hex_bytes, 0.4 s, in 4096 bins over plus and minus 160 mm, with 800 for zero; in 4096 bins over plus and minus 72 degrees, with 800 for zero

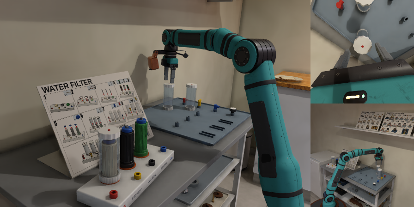R 86 286 1444, 0 100 0, 34 0 -94, 75. Camera 461, 1 28 96, 100 -4 0

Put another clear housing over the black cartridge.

80981495D80080080050F
